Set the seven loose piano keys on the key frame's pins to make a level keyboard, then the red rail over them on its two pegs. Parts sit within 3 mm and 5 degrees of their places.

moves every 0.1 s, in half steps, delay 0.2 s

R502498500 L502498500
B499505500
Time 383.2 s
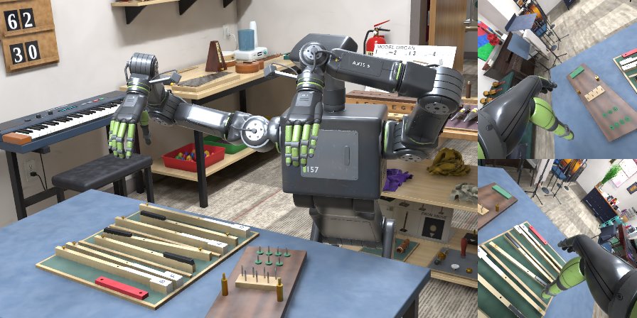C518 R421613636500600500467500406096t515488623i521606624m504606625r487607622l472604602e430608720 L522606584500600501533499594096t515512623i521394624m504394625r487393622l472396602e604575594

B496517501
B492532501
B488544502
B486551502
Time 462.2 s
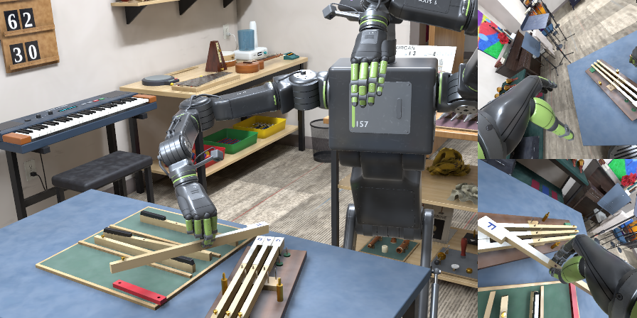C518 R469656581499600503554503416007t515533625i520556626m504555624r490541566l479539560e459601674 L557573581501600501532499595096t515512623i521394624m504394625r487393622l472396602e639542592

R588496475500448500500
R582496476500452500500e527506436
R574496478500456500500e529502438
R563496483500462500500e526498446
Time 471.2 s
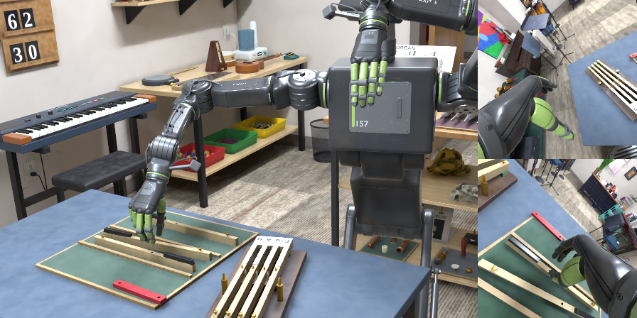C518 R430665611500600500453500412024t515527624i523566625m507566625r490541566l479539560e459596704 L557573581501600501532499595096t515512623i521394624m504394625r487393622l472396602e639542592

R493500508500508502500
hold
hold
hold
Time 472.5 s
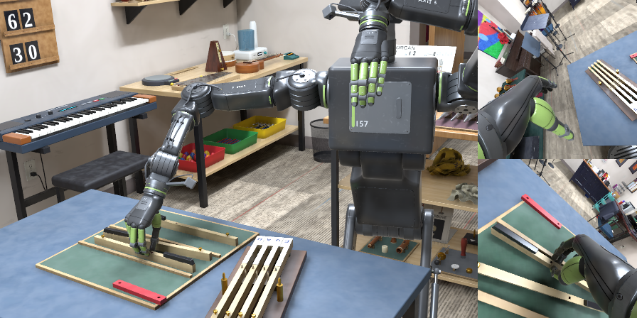C518 R426676614500600500444500417014t515534623i523563625m506563625r490540565l478539559e459598702 L557573581501600501532499595096t515512623i521394624m504394625r487393622l472396602e639542592

hold
Rt501508500i498494500m498492500
hold
Ri498494500
Ri499495499m499496499
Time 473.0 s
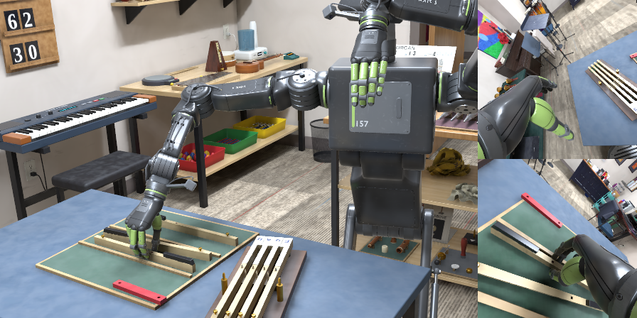C518 R427677613500600500444500417014t515532624i522562626m505561626r490540566l478539559e458598702 L557573581501600501532499595096t515512623i521394624m504394625r487393622l472396602e640542592

Rt500505500i499493499m499494498
Rt500507499m499493497
Rt500510498i500494499m500493497
R502500502t501513497i500492498m501493497
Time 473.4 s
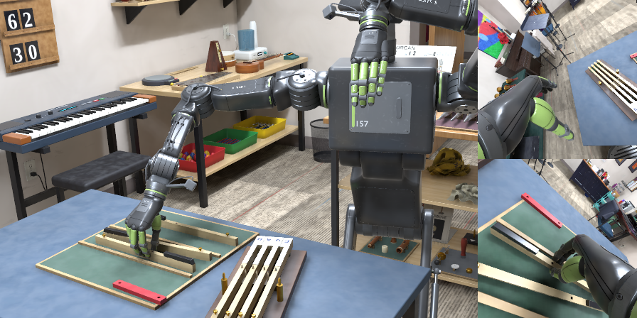C518 R427677613500600500444500417009t515533626i521557626m503557626r490540566l478539559e458598702 L557573581501600501532499595096t515512623i521394624m504394625r487393622l472396602e640542592

Rt501516495m502494497
Rt501518494i499491497m502494497
hold
hold
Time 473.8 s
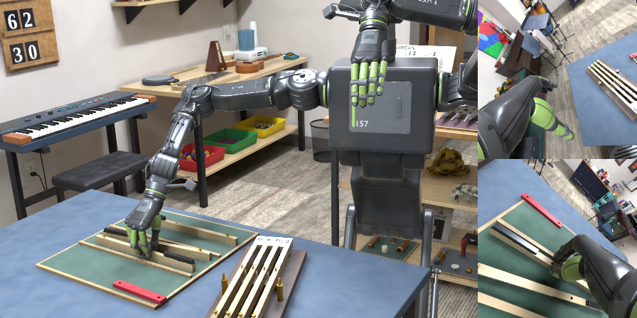C518 R426677613500600500444500417007t515534625i522557626m504557625r490540566l478539559e458598702 L557573581501600501532499595096t515512623i521394624m504394625r487393622l472396602e639542592

R504482502t498503499i500499499m499500500
R504462502t498504498i500501499m498499499
R502442500t499506497m498498499
R502432500t500509496i500498498m499496498
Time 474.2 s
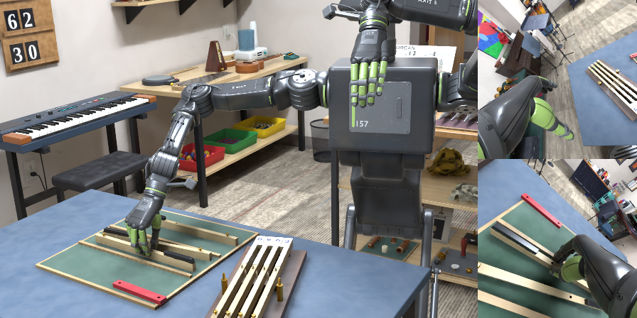C518 R427675614500600500444500417009t515534625i521558626m504558626r490540566l478539559e459598702 L557573581501600501532499595096t515512623i521394624m504394625r487393622l472396602e639542592

R504434500t501510496i500494498m501494497
R504442500t501511497i500490498m502493497
R502466502
R502486500
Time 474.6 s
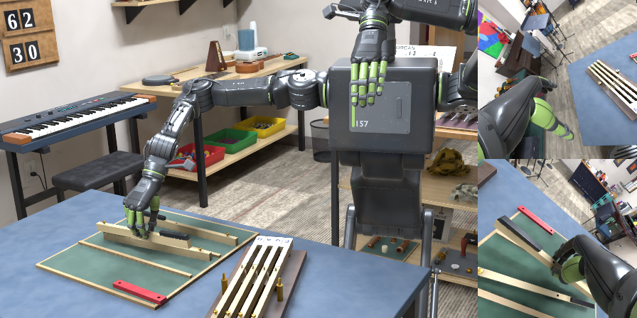C518 R427662614500600500444500417008t514536624i521559626m503558626r490540566l478539559e459595705 L557573581501600501532499595096t515512623i521394624m504394625r487393622l472396602e640542592

hold
hold
Rt500504500m500499500
Rt500506500m501498500
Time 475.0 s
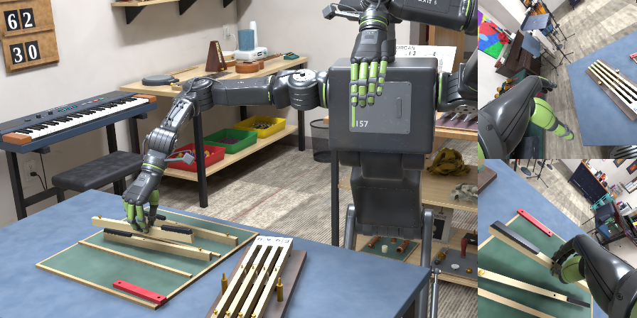C518 R427660613500600500444500417008t514534624i522557626m504558625r490540566l478539559e459594706 L557573581501600501532499595096t515512623i521394624m504394625r487393622l472396602e639542592

Rt501509499m501497499
Rt502513497m501496498
R502500502t504517495m500494497
R502514500t504518493m499493496
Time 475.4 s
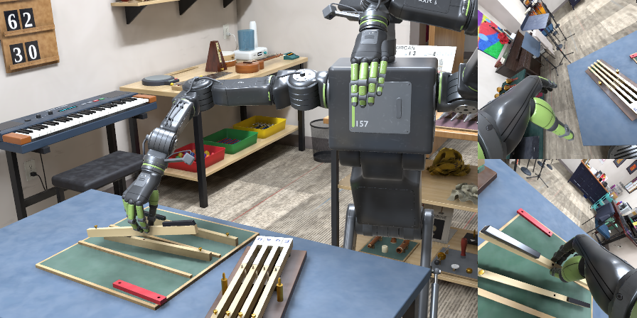C518 R427660613500600500444500417008t513533626i522555626m505558626r490540566l478539559e459594706 L557573581501600501532499595096t515512623i521394624m504394625r487393622l472396602e640542592

R502532498
R502544496500502500500
R500550498t500503499m501499500
R500546500t499504499m502498500
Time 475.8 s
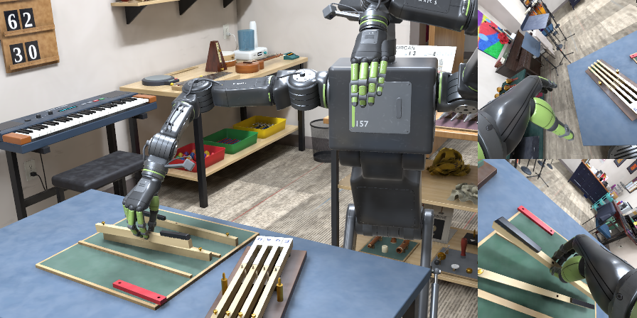C518 R426665613500600500444500417007t515535625i522558627m503558625r490540566l478539559e459595705 L557573581501600501532499595096t515512623i521394624m504394625r487393622l472396602e640542592

R504540500t500506499
R502528500t501510498m501497499
R504518500t502513497m500496499
R502508500t502516495m499496498
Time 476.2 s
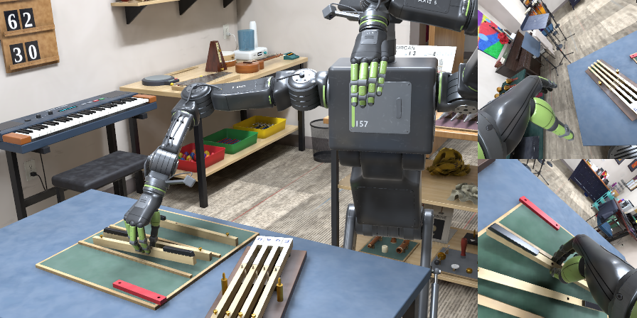C518 R426675613500600500443500418009t514533625i522556626m505557626r490540566l478539559e459598702 L557573581501600501532499595096t515512623i521394624m504394625r487393622l472396602e640542592

hold
hold
Rt500504499m500499499
Ri499495498
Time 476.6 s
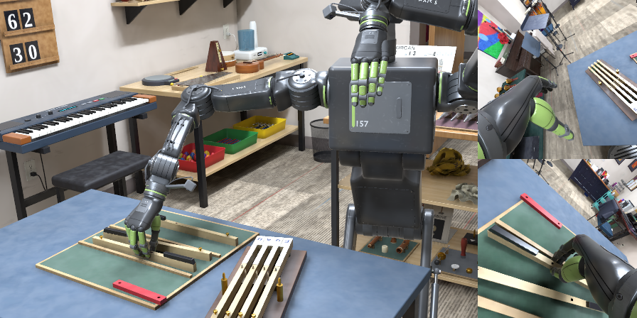C518 R426677613500600500443500418008t514535625i522557626m504558626r490540566l478539559e458599701 L557573581501600501532499595096t515512623i521394624m504394625r487393622l472396602e640542592

Rt500502500i500498500m500499500
Rt500500499i500502500m500501500
Rt500498499i500504500m500503500
Rt500496500i500505500m499505500
Rt501494500i500509500m501508500
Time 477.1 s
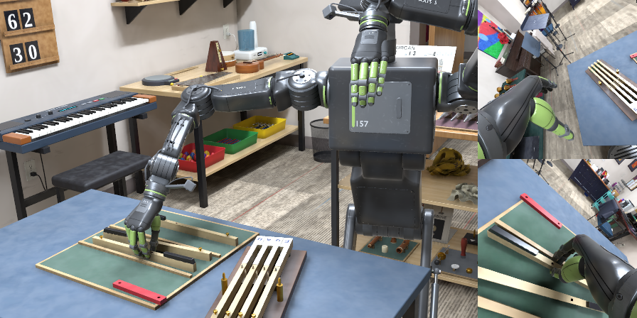C518 R426677613500600500443500418011t514533625i522558626m504559626r490540566l478539559e458599701 L557573581501600501532499595096t515512623i521394624m504394625r487393622l472396602e639542592

Rt501496500i501506500m502504500
Ri501503499
R504496502t501500499
R504498504500496500500
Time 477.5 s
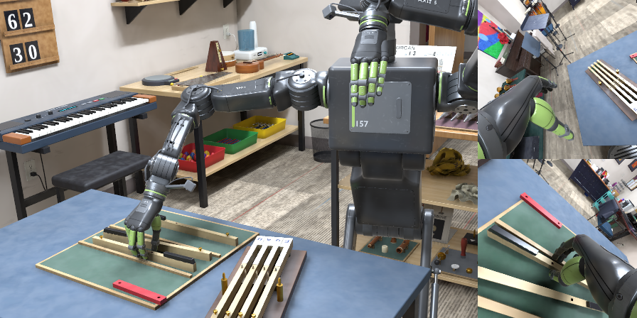C518 R426677613500600500443500418023t514528625i522566626m505566626r490540566l478539559e458599701 L557573581501600501532499595096t515512623i521394624m504394625r487393622l472396602e639542592

R501498508500492500500t500501500i501500500
R500498506500492502500
hold
hold
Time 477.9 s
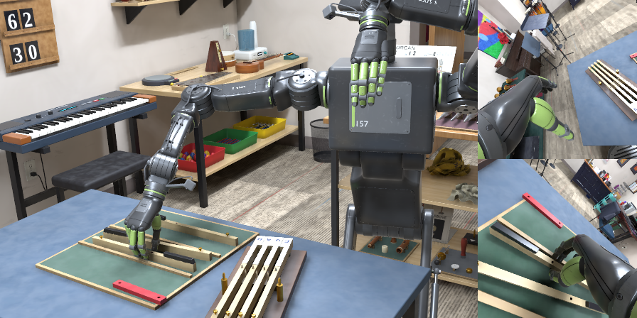C518 R426677614500600500446500416022t515528624i523566625m506565626r490540566l478539559e459599702 L557573581501600501532499595096t515512623i521394624m504394625r487393622l472396602e640542592

hold
hold
hold
R506498500
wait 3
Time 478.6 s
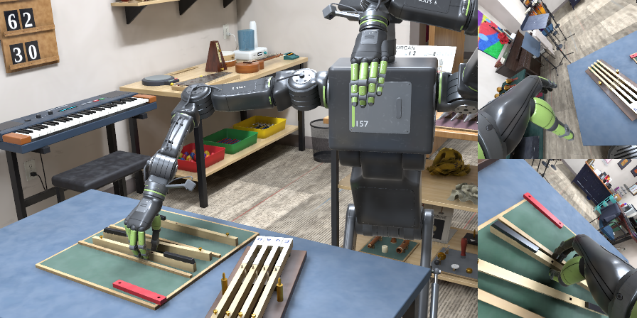C518 R426677613500600500447500415021t515529625i524566625m506565626r490540566l478539559e459599702 L557573581501600501532499595096t515512623i521394624m504394625r487393622l472396602e640542592

Rt501508500i498494500m498492500
hold
Ri498494500
Ri499494500m500496499
Rt500505499m500494498
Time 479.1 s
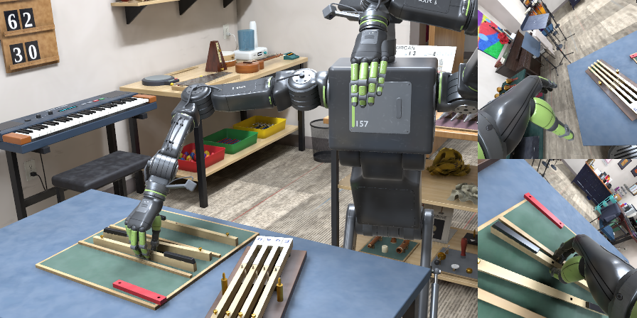C518 R426678613500600500447500415011t516534625i522561626m504559626r490540566l478539559e459599702 L557573581501600501532499595096t515512623i521394624m504394625r487393622l472396602e640542592

Rt500507498i499493499m500493497
Rt500510498i499491498m500492497
Rt500512496i499490497m501492496
Rt501515495i499490496
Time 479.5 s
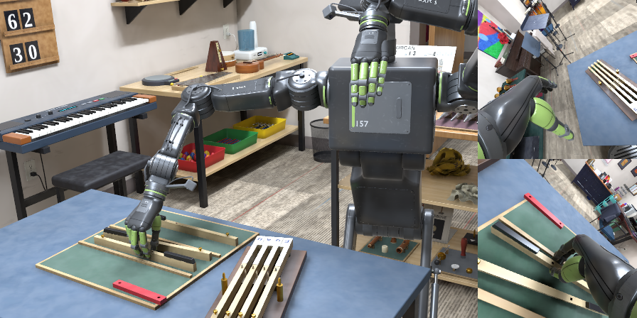C518 R426677613500600500447500415008t515534625i521557626m503557626r490540566l478539559e459599702 L557573581501600501532499595096t515512623i521394624m504394625r487393622l472396602e640542592

Rt500516495i499494498m501494496
hold
hold
R502478502
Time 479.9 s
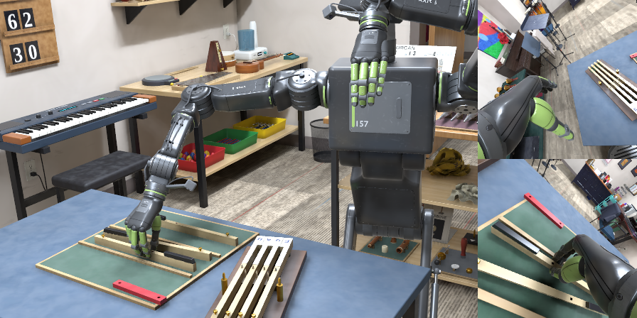C518 R426678613500600500447500415007t515534625i521556626m504556625r490540566l478539559e459599702 L557573581501600501532499595096t515512623i521394624m504394625r487393622l472396602e639542592

R502460502
R502442500
R504434500
R504434500
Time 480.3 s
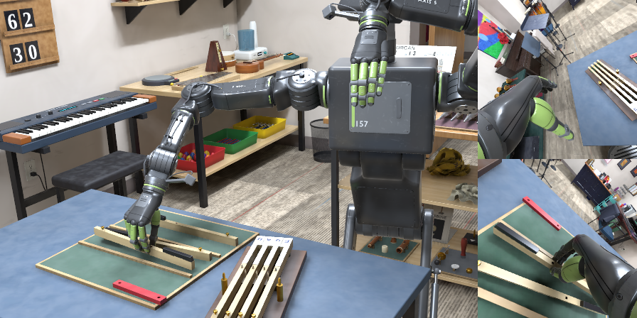C518 R426672614500600500447500415007t515534625i520557627m504557625r490540566l478539559e459598703 L557573581501600501532499595096t515512623i521394624m504394625r487393622l472396602e639542592

R504442502
R502464502
R504486500500500498500
R502496500
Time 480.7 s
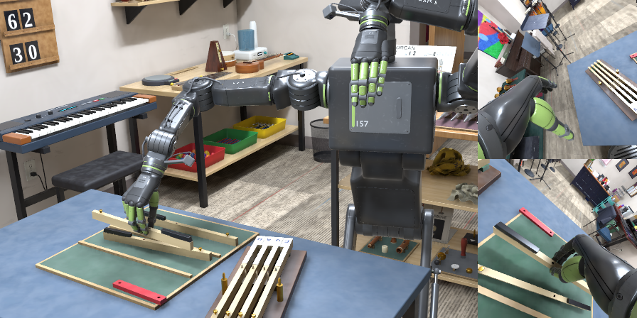C518 R426660614499600500447500415007t515534625i520557627m504557625r490540566l478539559e459595706 L557573581501600501532499595096t515512623i521394624m504394625r487393622l472396602e640542592

hold
hold
hold
R515494493500492502500
R527492484500482502500
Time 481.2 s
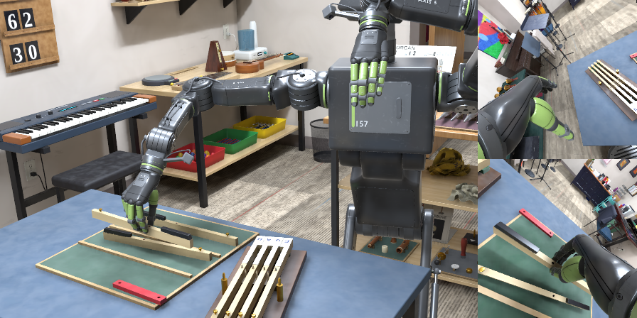C518 R426660613500600500447500415007t515534625i520557627m504557625r490540566l478539559e459594706 L557573581501600501532499595096t515512623i521394624m504394625r487393622l472396602e639542592

R538488477498472500500
R546486471498466500500
R555486466500460500500
R563486461500454500500
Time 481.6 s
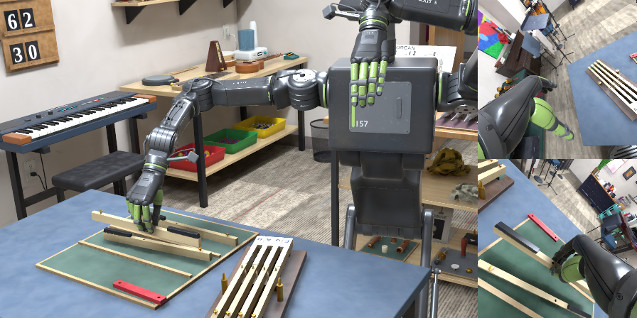C518 R431659610500600500458500409007t515534625i520557627m504557625r490540566l478539559e459595705 L557573581501600501532499595096t515512623i521394624m504394625r487393622l472396602e640542592

R570488455498448500500
R576492452498444500500
R578496450498444500500
R578496450500444500500
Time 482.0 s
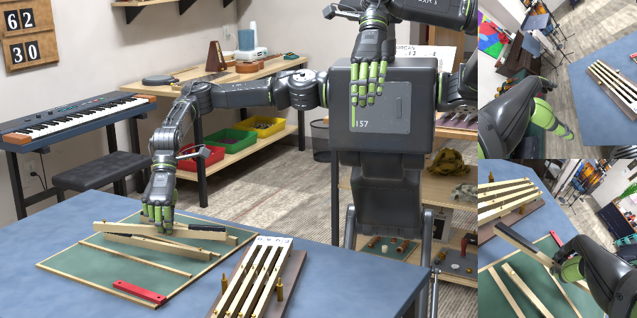C518 R444657602500600499490499400007t515534625i520557627m504557625r490540566l478539559e458597700 L557573581501600501532499595096t515512623i521394624m504394625r487393622l472396602e640542592

R578496450500442500500
R578496450500442500500
R578496450500444500500e510518421
R578496450500442500500e515512413
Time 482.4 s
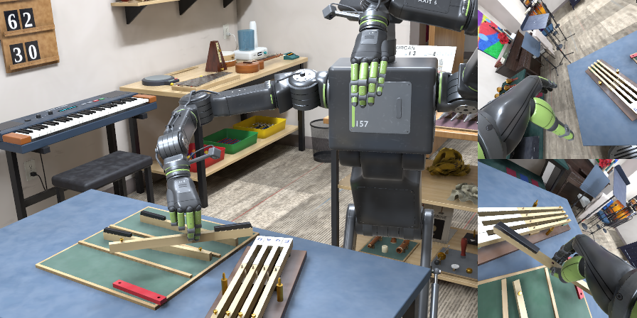C518 R460656590501600499533499405007t515535625i520557627m504557625r490540566l478539559e458602687 L557573581501600501532499595096t515512623i521394624m504394625r487393622l472396602e639542592

R578496450500442500500
R576496452500444500500
R574496453498446500500
R570496455498450500500
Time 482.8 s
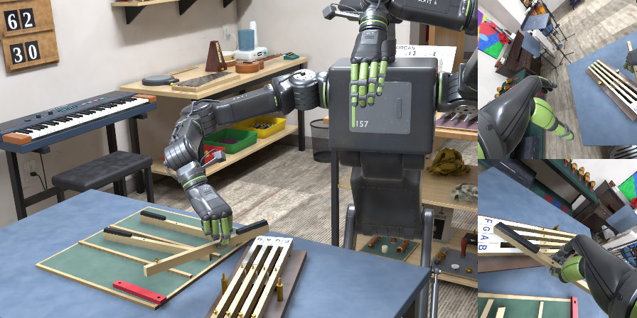C518 R479656578501600500573499432007t515535625i520557627m504557625r490540566l478539559e463607664 L557573581501600501532499595096t515512623i521394624m504394625r487393622l472396602e639542592

R561498463500456500500
R553496468500462500500
R542498473500470502500
R536500479500478502500
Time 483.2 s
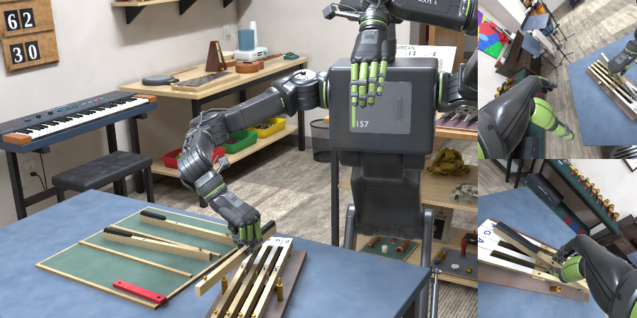C518 R491656569502600500591498459007t515535625i520557627m504557625r490540566l478539559e469608651 L557573581501600501532499595096t515512623i521394624m504394625r487393622l472396602e639542592

R531508482500486500500
R529516484500494500500
R521524490
R510524497
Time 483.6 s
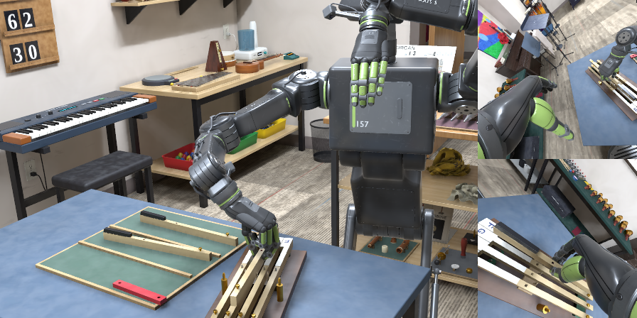C518 R499657564502600500597498476007t515535625i520557627m504557625r490540566l478539559e477609640 L557573581501600501532499595096t515512623i521394624m504394625r487393622l472396602e639542592

R502514502
hold
hold
hold
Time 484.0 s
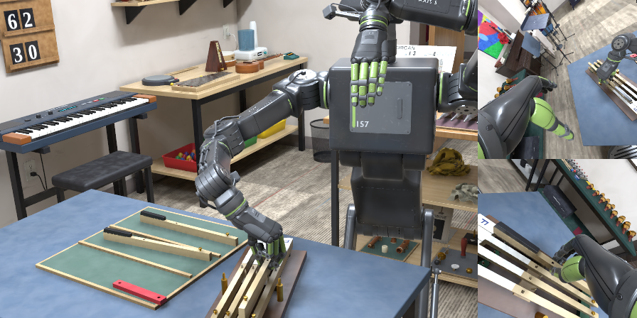C518 R502662562502600501597499476007t515535625i520557627m504557625r490540566l478539559e479611639 L557573581501600501532499595096t515512623i521394624m504394625r487393622l472396602e639542592

hold
R502500500
R502502502500498500500
R504502502
R504502502502498498500
